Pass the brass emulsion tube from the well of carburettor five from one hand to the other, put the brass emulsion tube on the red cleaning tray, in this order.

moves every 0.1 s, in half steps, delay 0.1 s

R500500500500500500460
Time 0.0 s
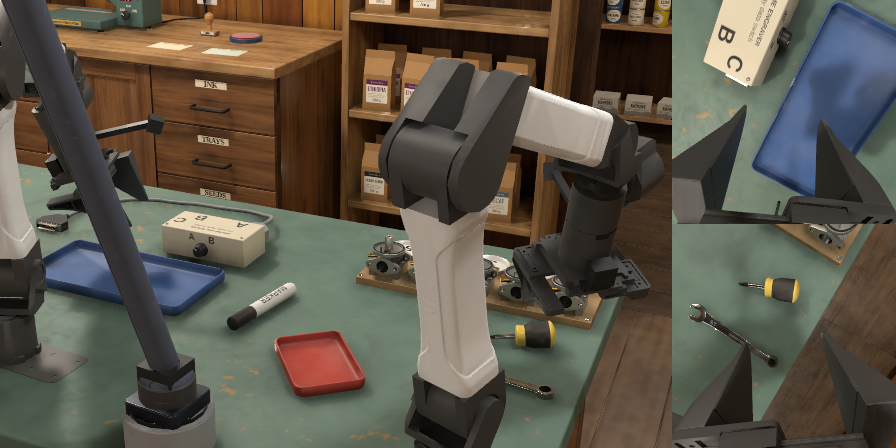C522 R569632519501595530595490530075 L426633595540591513495517402075

R500500503500494497460
R499498510501486493464
R500496517501476487500
R500494523503466483500
R503492528504458479500
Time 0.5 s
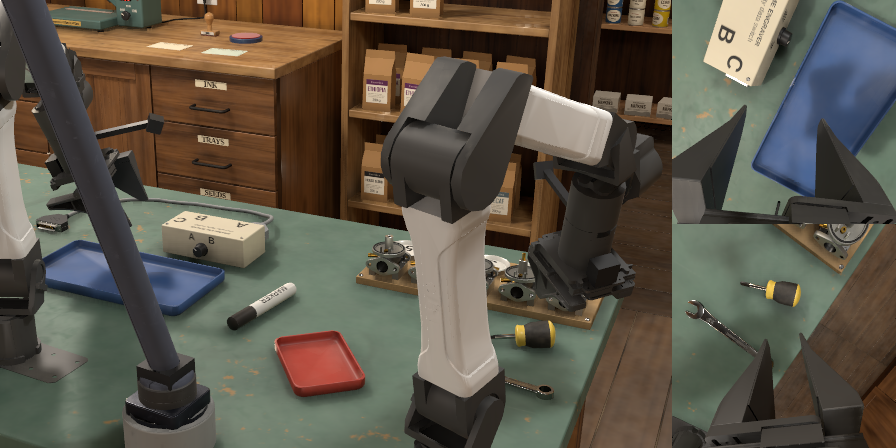C522 R569632520502595531590485540032 L426633595540591513495517402075

R501490533504452476500
R501488538504444470500
R500486540503436466500
R498486544503430463500
R497488548502430462500
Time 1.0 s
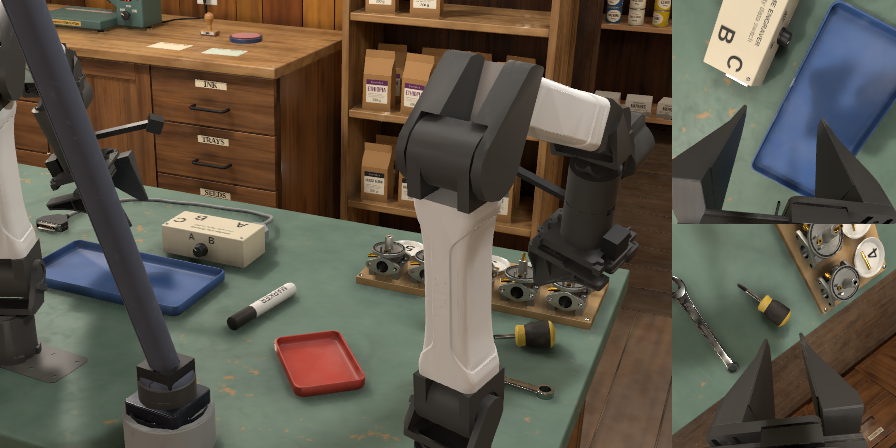C522 R568629528508593536559466574032 L426633595540591513495517402075

R497492551502430459500
R500494551502428459500
R500496551502428456500
R500498551502428456500
R497500551500430455500
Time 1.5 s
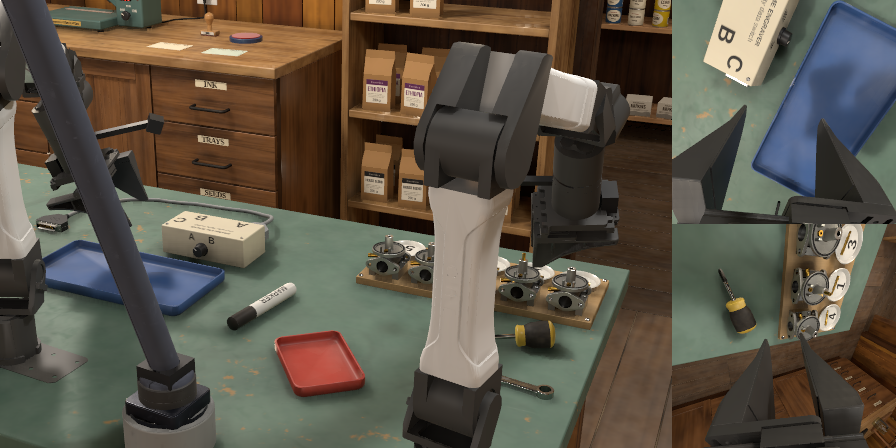C522 R568628539515588544496456590032 L426633595540591514495517402075

R500502551500432455500
R500506551500434455500
R501508547500436455500
R501508544500442458500
R501508541499446459500
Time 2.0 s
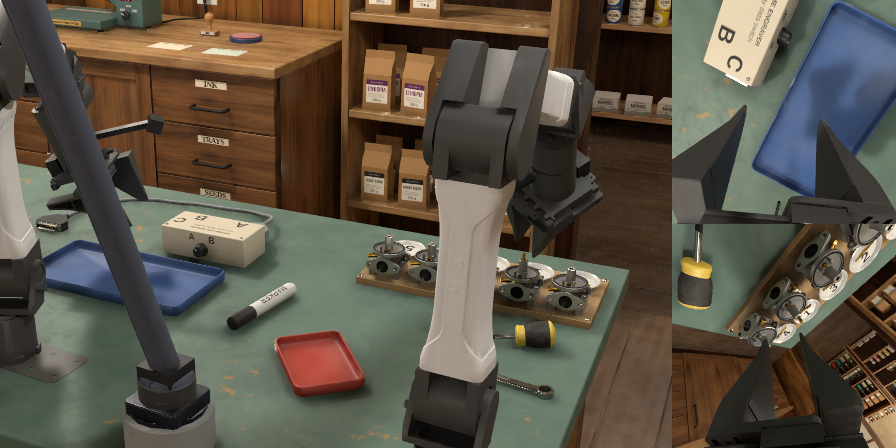C522 R567629550520582554436469570032 L426633595540591514495517402075

R501510538500452463500
R498512535500458466500
R497512528502464470500
R497514520499470476500
R497516514497476480500
